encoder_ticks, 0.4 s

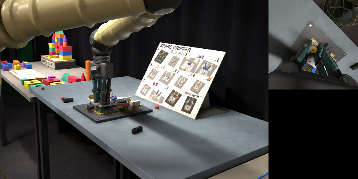R joints 113 52 58 134 -88 -71 -119, 528 -178 77, 0 -1 -100, -28 96 -1, 19. Torso joints 617. Base. Camera -122 -1125 408, 63 73 -25, 76 -65 2
3339,2636,2708,3567,1044,1237,695,19,617,0,0,2048

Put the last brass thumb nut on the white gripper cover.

3341,2631,2704,3568,1041,1239,1244,0,618,0,0,2048
